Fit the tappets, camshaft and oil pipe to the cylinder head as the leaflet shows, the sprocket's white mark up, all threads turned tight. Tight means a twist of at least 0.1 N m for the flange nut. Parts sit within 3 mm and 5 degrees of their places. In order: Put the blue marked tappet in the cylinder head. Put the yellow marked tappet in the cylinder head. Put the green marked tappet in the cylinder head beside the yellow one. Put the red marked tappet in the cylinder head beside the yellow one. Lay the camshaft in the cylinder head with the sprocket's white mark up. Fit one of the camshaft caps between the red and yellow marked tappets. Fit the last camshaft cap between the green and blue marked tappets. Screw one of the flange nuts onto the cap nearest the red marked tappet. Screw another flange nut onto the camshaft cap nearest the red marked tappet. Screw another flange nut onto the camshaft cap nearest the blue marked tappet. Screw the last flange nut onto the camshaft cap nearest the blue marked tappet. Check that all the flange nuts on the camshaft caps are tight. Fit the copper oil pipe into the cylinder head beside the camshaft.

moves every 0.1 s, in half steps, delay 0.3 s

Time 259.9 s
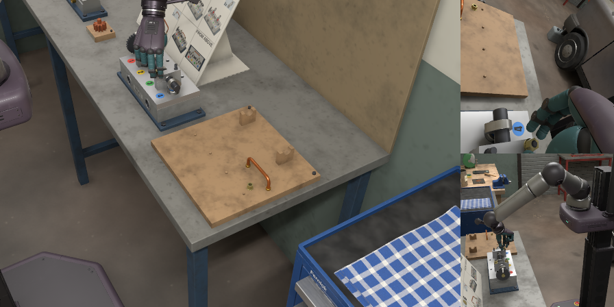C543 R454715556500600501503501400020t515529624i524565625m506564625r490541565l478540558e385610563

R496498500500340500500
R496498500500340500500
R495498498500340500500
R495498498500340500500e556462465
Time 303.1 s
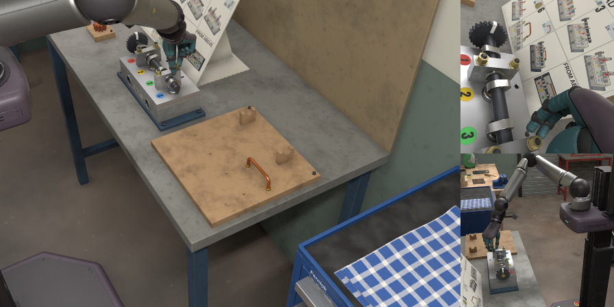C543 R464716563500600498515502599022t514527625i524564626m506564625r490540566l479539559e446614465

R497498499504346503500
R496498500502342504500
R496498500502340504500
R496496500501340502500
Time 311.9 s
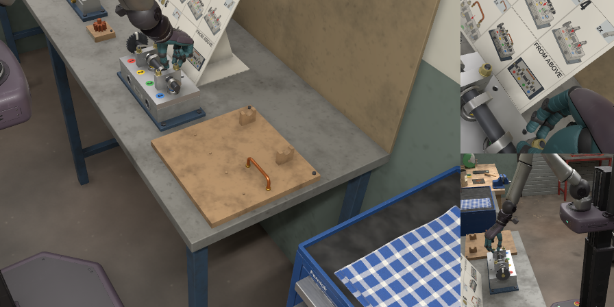C543 R462716565499600499557501582014t526534623i524564625m506564625r490540566l479539559e425585509

R521490488503446496500t482486502
R520490486503434496500t479484502
R521492485501416497500t477483502
R507494492503398501500t492496500
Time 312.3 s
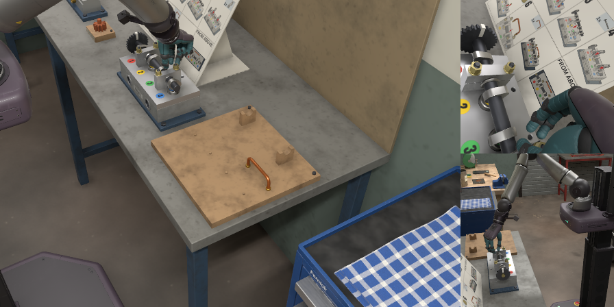C543 R462716565499600499524501597013t527537622i524565626m506565625r490540566l479539559e442602477

R501494497503380501500t505505500
R499496498503366501500t509508500e529632546
R497498499501356502500
R496498500501362502500
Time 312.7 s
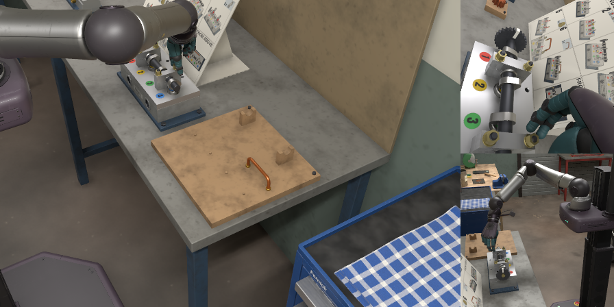C543 R465715563500600499489501599028t506521624i524564626m507565625r490540566l479539559e449629458

R496496500502398504500
R496496500
hold
Rt501505500i500493499m500495500
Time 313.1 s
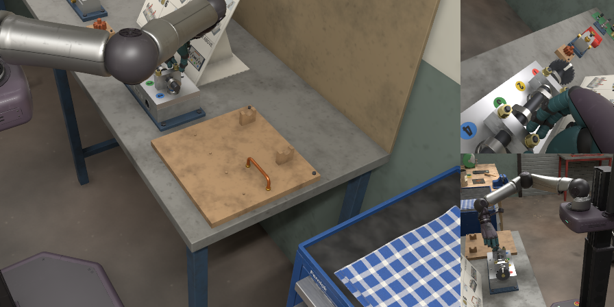C543 R465715563501600500422501562021t514529624i524564626m507565625r490540566l479539559e453646467

hold
Rt500505500i500494500m500495500
Rt500505500i500495500m500495500
Rt500504500i500495500m499500500
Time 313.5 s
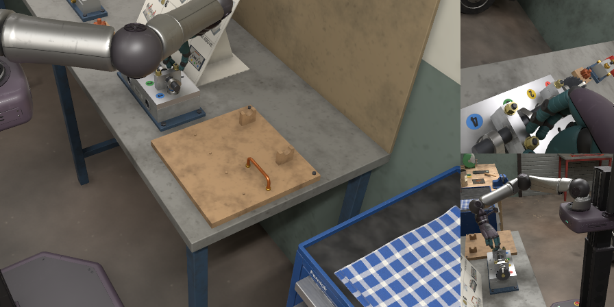C543 R465715563499600501412499548015t515531624i524561625m507562625r490540566l479539559e455647474

Rt500500499i500494500
Rt500505498i499498499m500496498
Rt501512496i498496497m500493497r500501498l500501498
R499498498499510498500t501510497i498497498m500494498r500500497l501500497
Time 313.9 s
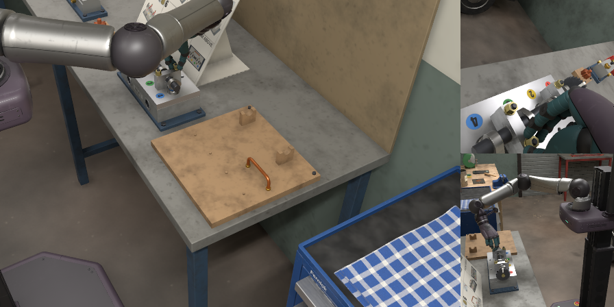C543 R464715563499600500412499548007t515535625i524555626m506560626r490540566l479539559e455647475

R499498498499546498500t501511497i499496498m500494498r500500497l501500497e493498454
R499498498499588498500i499495498r500500497l501501498
R499498498500620500500r500500497l501500498
R499498498502634499500m499493497r500500497l500500498e471432405
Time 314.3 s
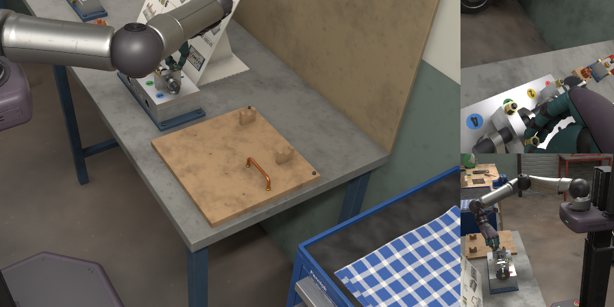C543 R465715563500600500413500550005t515537624i524555625m506559625r490540563l479539557e455647474

R498498501503632501500t502510497i498494498m499492497r500500497l500500498
R498498501504624500500t502512496i498493497m499491496r500501497l500500498
R498498501504608500500t502514495i498491497m500491496l500501498
R500498500504588498500r500501498e469338554
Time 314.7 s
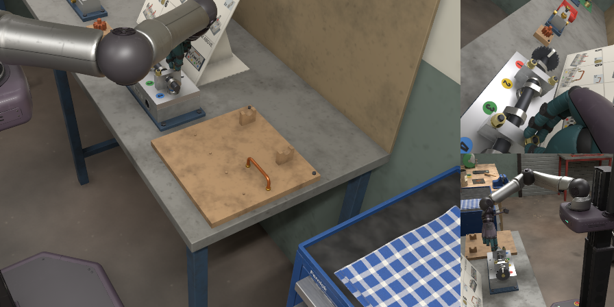C543 R465715563500600499456501590004t515538624i524555625m506559626r490540560l479540554e452642462

R500498500502570499500t502515494l500501499
R497500499502560499500i497493497m499492496r499501499l500501499
R497502499500554500500
R497502499500552500500
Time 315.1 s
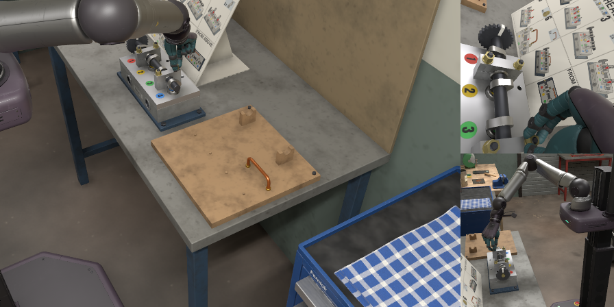C543 R464715563500600499510501599003t515537624i525554625m507558625r490541557l479541552e447621461

R499500498500554500500m500493497r500502499
R501498497500558500500
R504496498499560498500
R504496498499562498500
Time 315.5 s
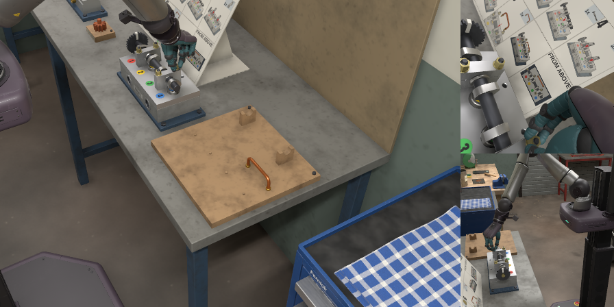C543 R464716563499600500538500593003t514537624i523554625m505557624r490542556l478542551e439596483

R504496498499564498500
R503498496499574498500
R503498496499586498500
R503498496497596499500
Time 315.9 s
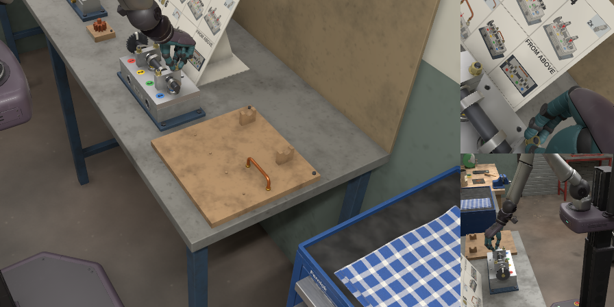C543 R464715563499600500564500576004t514537623i523554625m506558625r490543556l478542551e422584513

R502498495497602499500
R502498495497608499500
R504498494499616498500
R502498495499628498500
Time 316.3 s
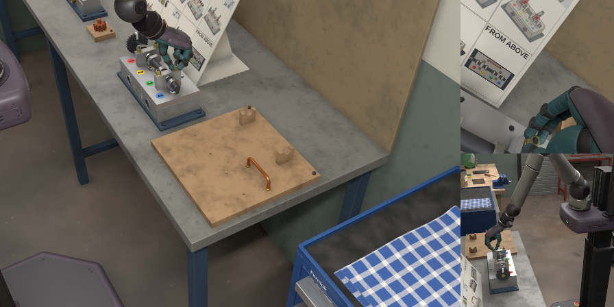C543 R464716563499600500591501541004t515537624i524555625m506557625r490543556l478542551e405585535

R501496497498636496500e341682621
R501496497498642496500
R501496497496644497500
R500496496497646499500
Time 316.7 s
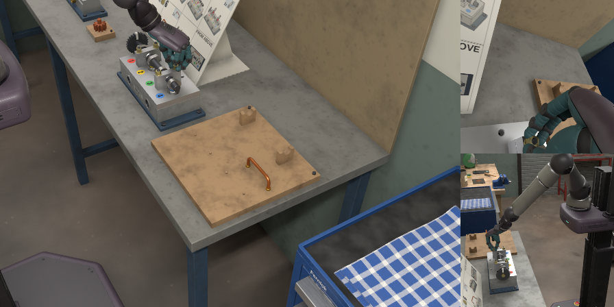C543 R464716563499600500600501490004t517536624i524555625m506556625r490543556l478542551e377599558

R499496494497646499500
R499498494497648499500
R499498494496648502500e620560498
R498498492496646502500i499495498
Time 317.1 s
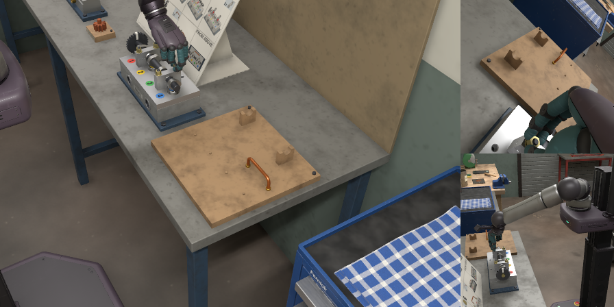C543 R465715564500600502559501419004t514536624i523554625m506557625r490543556l478542551e366623570

R498498492497622504500t502508498i500497499m500496498
R498498492497584504500t500499500i499500500m500499500
R496498493499548503500t500497500i500502500m500502500
R497498495499522503500t500496500i500504500m500504500
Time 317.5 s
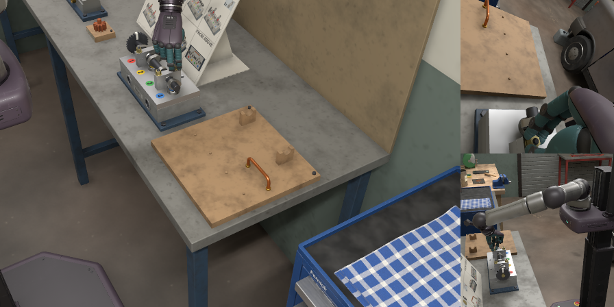C543 R465716564501600501487501401004t514537624i524554625m506557625r490543556l478542551e382633571

Rt501494500i500509500m500507500r500498502l500499501
Rt502494500i500509500m500505500r500497504l501497503
R498500496t501498500i500506500r500498507l501498505
Rl500499503
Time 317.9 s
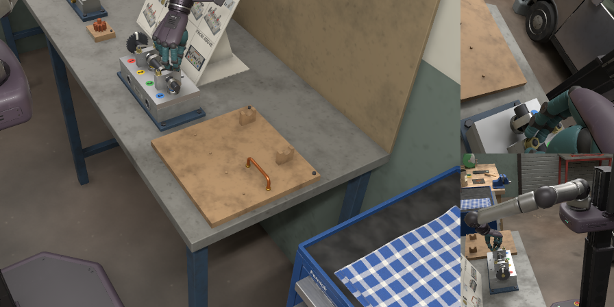C543 R465715563501600500460500409012t513532624i524557625m506561625r490543556l478542551e392635569

Ri500500501r500500503l500500502
Rr500500502l500500502
R498498496500490500500i500499500r500500502
R498498496500450500500r500500502l501500502e451502513
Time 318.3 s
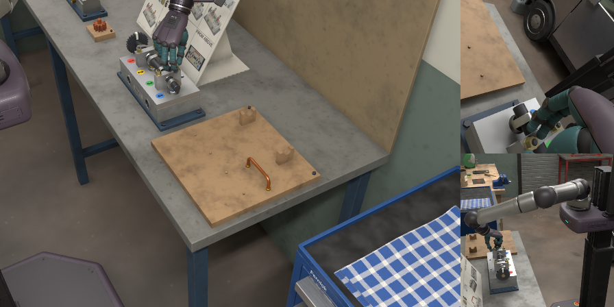C543 R464715563500600500459500409020t514529624i524565625m506564625r490541563l478539556e392635569

R499498498500404500500r500500502l501500502
R499498498500368500500t501500500
R499496498500350500500m501500500l500500501
R500496496500344500500
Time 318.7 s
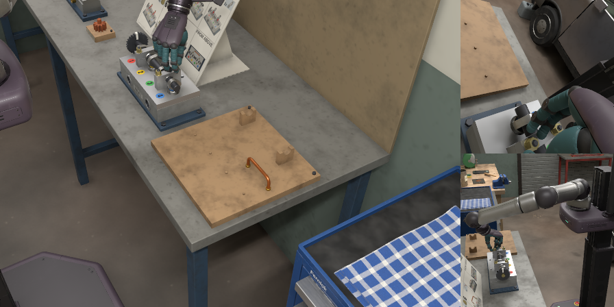C543 R465716563500600500470500405020t514529624i524564625m506564625r490540565l479539558e391635569

R498498496499340498500
R498498496499340498500
R497498495498342496500
R497498495498348496500
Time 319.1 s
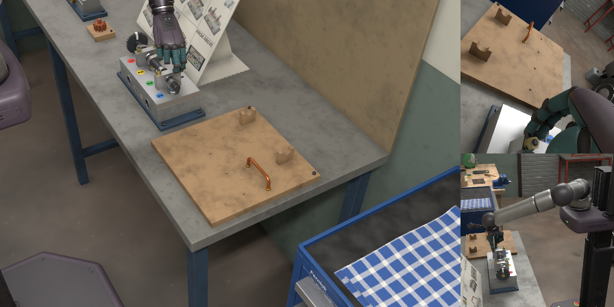C543 R465716564499600501543501410020t515529624i524564625m507564625r490540566l479539559e373629571

R497498495499356498500
R496496497501368497500
R497494499503380496500t498501500
R497492499503388496500t495501500
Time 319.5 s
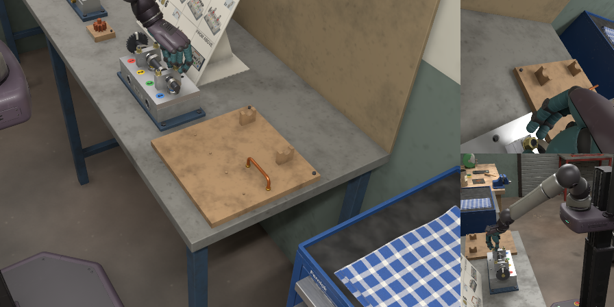C543 R465716563498600500595502470020t516529624i524564625m507564625r490540566l479539559e368611565

R497490499503396496500t491501500e668434336
R499490498504400498500t488500500e655460336
R502492495504406498500t486500500e643480330
R504492491504410500500t484498500e639498321
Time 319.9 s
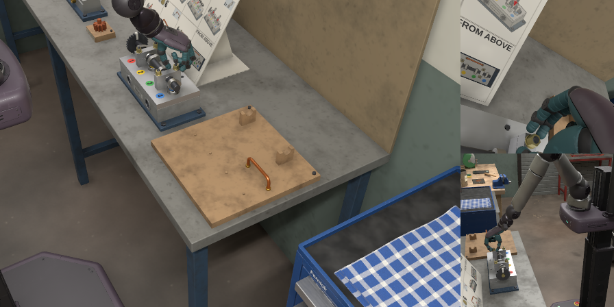C543 R464716563499600499595502532019t524530624i524564625m507565625r490540566l479539559e394589545

R507492487504420498500t482497500e626514319
R509494487502430499500t480495500e617532317
R511496486502436499500t479494500e612556303
R513496485502442499500t476492500e613592278
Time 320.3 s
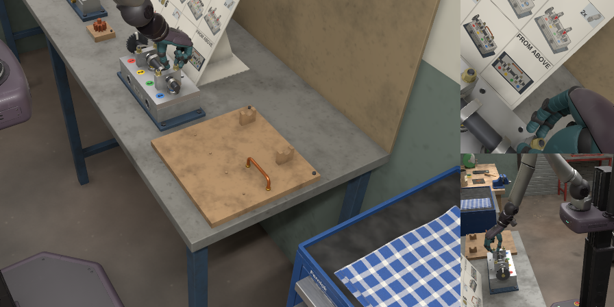C543 R463716565499600499572501569016t524533624i524564625m507564625r490540566l479539559e416584522

R519494484501444497500t475491499e609630265
R523492484500442496500t474488499e596672267
R527492482502432495500t473486499e576706288
R530490483503420496500t471484499
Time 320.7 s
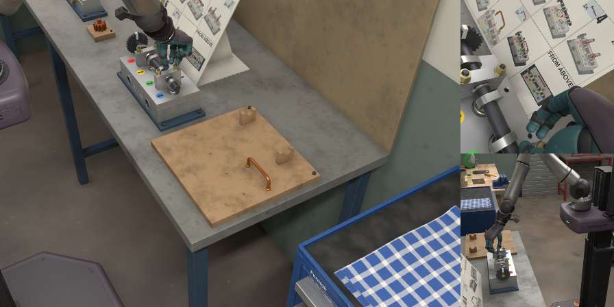C543 R461716565498600499540501592012t523537623i524564625m507564625r490540566l479539559e433590496

R531488482503410496500t470483499
R533490481503390496500t468481500
R512496492503370501500t489491500
R497496499504352503500t514504502e533626566
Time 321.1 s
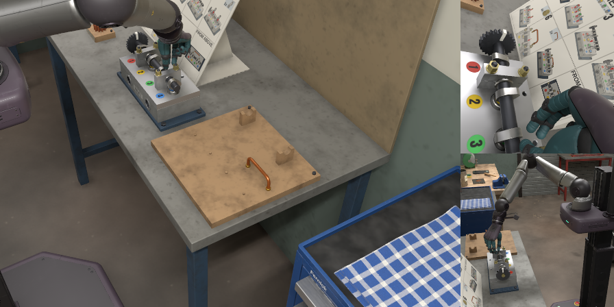C543 R461716565499600499505501600012t519537622i524564625m507564625r490540566l479539559e447616465

R493496499502344504500t520508502
R490496498502340504500t516508501
R495496498501340502500
R497498499501340502500
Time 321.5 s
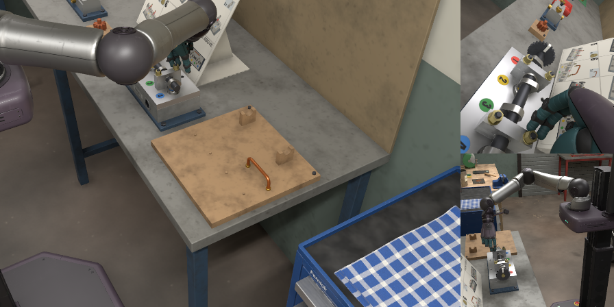C543 R466716563501600499443501582026t504523624i524565625m506564625r490540566l479539559e452641461

R497498499498346501500e502504653
R499496498498382501500
R499496498
hold
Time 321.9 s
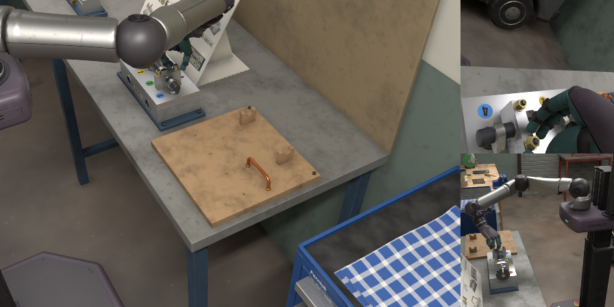C543 R465716563500600501401500512020t515529624i524564625m507564625r490540566l479539559e455647482

Rt500504500i500496500m500495500
hold
Rt500505500i500495500m500495500
Rt500505500i500495500m500495500
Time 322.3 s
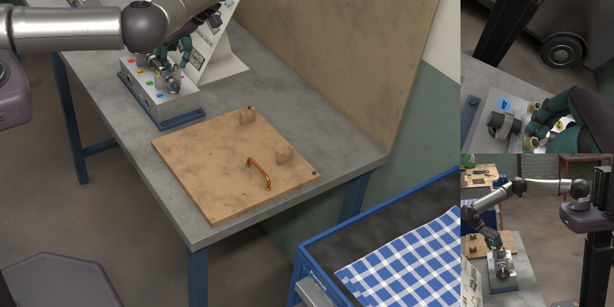C543 R464715563500600500404500473020t515529624i524564625m507564625r490540566l479539559e455647496

Rt500505500i500495500m500495500
Rt500499500i500495500m499500500
Rt500504499i500499500m499497499
Rt501511496i499497498m499494497r500500499l500500499
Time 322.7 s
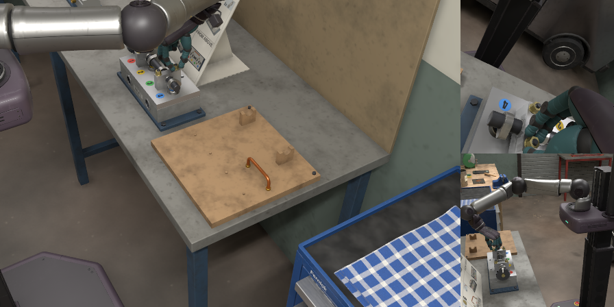C543 R465715563500600500404500472009t515534625i524558625m507558626r490540566l479539559e455647496

Rt502515496i499496498m500492497r500500497l501500497
Ri499495498
R499498498500504500500t501513496r500500497l501501497
R498500496500540500500r500500497
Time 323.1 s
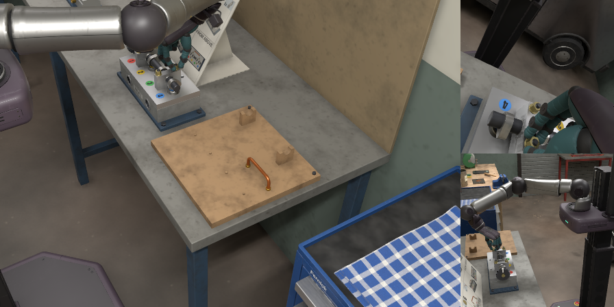C543 R465715563500600500404500472007t515535624i524556625m506557626r490540565l478539559e455647496

R498500496500586500500r500500497l500500498e505510424
R498500496500626500500r500500497l500500498
R498500496500646500500t501514495i498495498m499492496l500501498e495510355
R498500496500654500500t501515495i498494498m499491496r500501497l500501498
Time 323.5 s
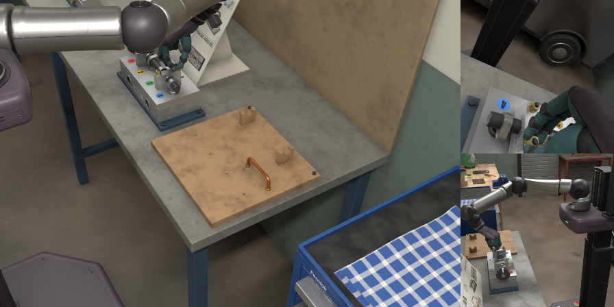C543 R465715563500600500402500480005t515536624i524555625m506557626r490540561l479540555e455647495

R499500498503658501500t502517494i498493498l500501498
R499498498503660501500t501516494i499493497m500491496r500501498e469450361
R499498498503658501500l500501499
R499498498503642501500r499501499e467390429
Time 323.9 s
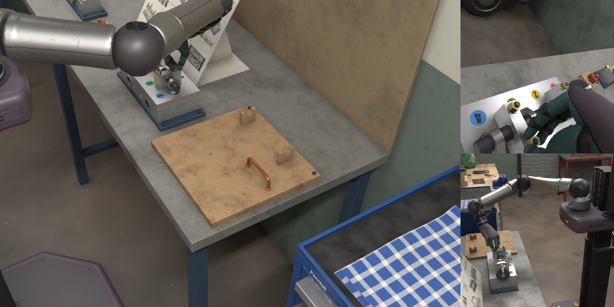C543 R465715563501600499409501542004t515537624i523555625m506557626r490541559l479540553e455648477

R499500498504624500500
R499500498504608500500
R499500498502592499500
R499502498502576499500
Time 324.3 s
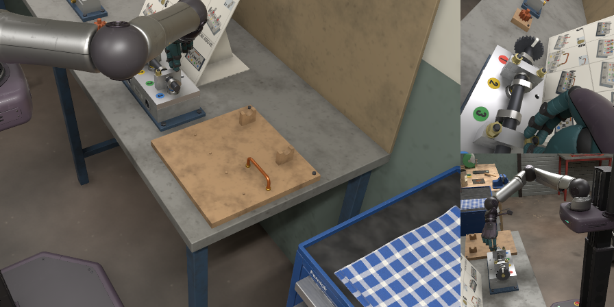C543 R464715563500600498476502597004t516537624i524555625m506557626r490542557l478542551e450637459

R496504497500562500500
R496504497501554502500
R498502496501550502500
R501500497502550499500
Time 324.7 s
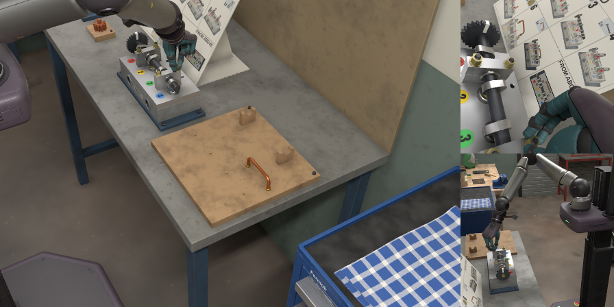C543 R464716563500600499524501597004t515537624i524555624m506557625r490542557l478542551e445611467

R503500496501552497500
R503500496499562498500t504515495i498495499m500492497r500501499
R503500496499574498500t503509498i499498500m500494498r500501500
R503500496499582498500t503508498m500495498r500500501l501500501
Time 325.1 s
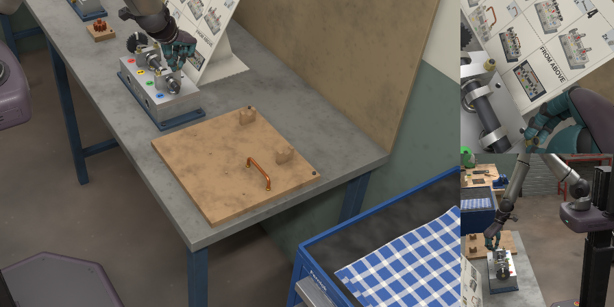C543 R464716563499600500549500587004t513537624i524554624m506557625r490542557l478542551e432589498

R502500495499590498500
R502502495497598499500t503511496m499493497r500499502l500499502
R502502495497604499500t503512496i499496498m499492497
R501502493497612499500t502513496i499495498
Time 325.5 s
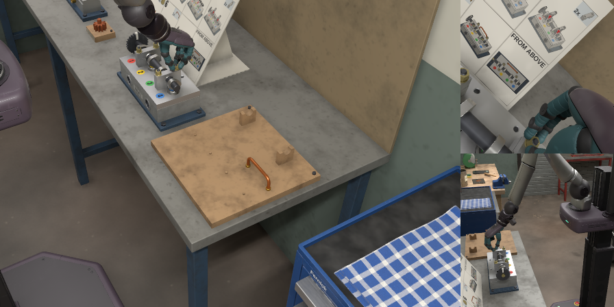C543 R464715564499600500573500568005t513536624i524555625m507558626r490543557l478542551e415584523

R501500493499622498500t501514495i498494498r500501499l501500500
R502500495499632498500t503510497i499497499m500495498e302668650
R501498497498642496500t503509498r500500501e338690623
R500498500498650496500
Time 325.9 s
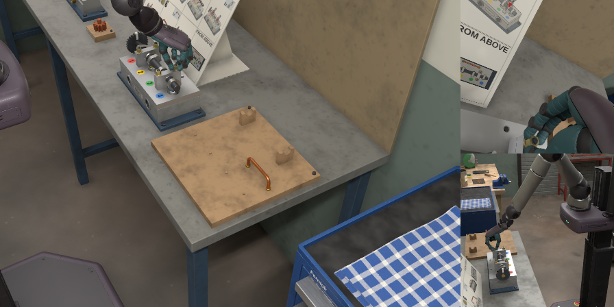C543 R464716563499600500597501522005t513536624i524555625m506556625r490542559l478541553e392589546

R497498504497654495500t503512497i498494498m500498499l500500501
R498498501496658497500t506513496m500498499
R497498499496660497500t509514496m500494497r500500499
R496500497497660499500t511514496i498496498m499491496l500500499
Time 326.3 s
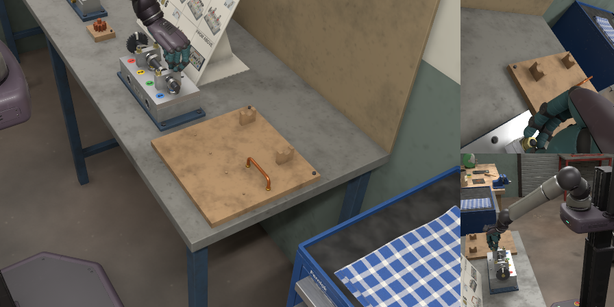C543 R465716563498600501583502444004t510535624i525555625m506553624r490542559l479541553e368613566

R499498498497658499500t510515495i499495498r500501498
R499498498498642501500t506510498i499497499m500495498r500500499
R501498497498604501500t500501500i500499500m501500500r500500501l500500501
R501498497499562503500t499498500i500501500m501502500
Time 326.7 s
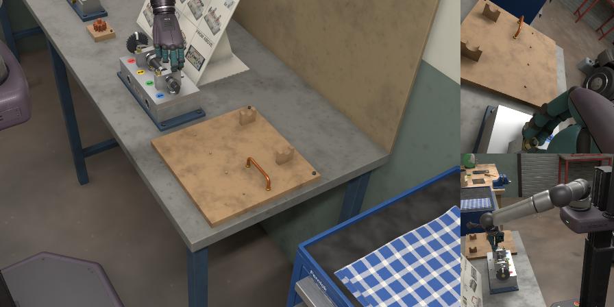C543 R464716563501600501515501401004t510536624i524555625m506555625r490542559l478541553e374631571

Rt500496500i500503500m500504500
Rt502493500i500508500m500507500r500499501l501500501
Rt505493500m500508500r500498503l501499503
Rt505497500i500505500m500505500r500498503l501499504
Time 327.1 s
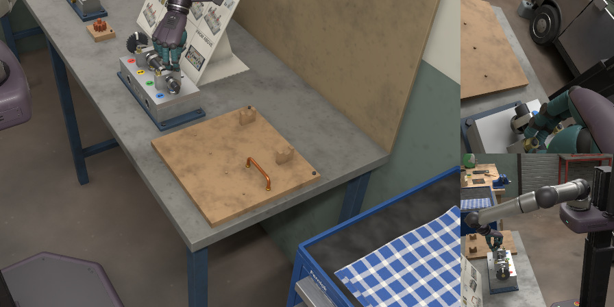C543 R464716563501600500462500408007t508534624i524556625m506557625r490542559l478541554e391635569

R498498496r500498503l500499504
Rt502501500i500501500r500500502
R500498496500486500500t501501500r500500502e485508505
R500500496500448500500
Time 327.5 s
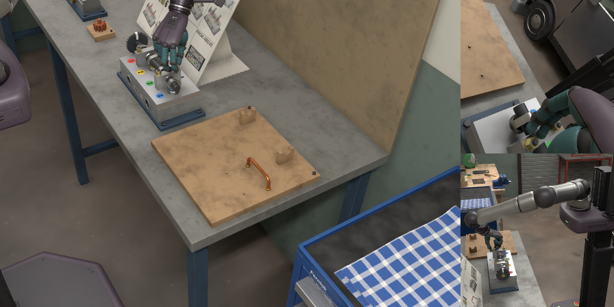C543 R465716563500600500459500409021t513528624i524563625m506565625r490540562l479540556e393635569

R499500498500410500500r500500502l501500501
R497498499500382500500
R499498498500370500500m500500501r500501501
R498498496499364498500e381458503
